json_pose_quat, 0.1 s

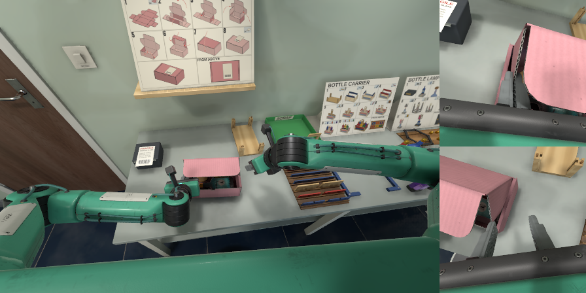R 471 -159 918, 43 23 -88, 45 -89 -1, 50. L 475 103 852, 82 1 -58, 4 -100 5, 2. Base. Head -4 50. Camera 130 -6 1442, 64 -4 -77, -7 -100 0
{"right": {"position": [0.471, -0.159, 0.918], "rotation": [0.063, -0.942, -0.225, -0.241], "gripper": 0.050}, "left": {"position": [0.475, 0.103, 0.852], "rotation": [0.011, 0.888, 0.030, 0.460], "gripper": 0.002}, "base": [0.000, 0.000, 0.000], "head": [-0.069, 0.873]}

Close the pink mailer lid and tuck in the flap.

{"right": {"position": [0.484, -0.150, 0.942], "rotation": [0.094, -0.928, -0.328, -0.148], "gripper": 0.074}, "left": {"position": [0.475, 0.103, 0.851], "rotation": [0.013, 0.889, 0.032, 0.456], "gripper": 0.000}}
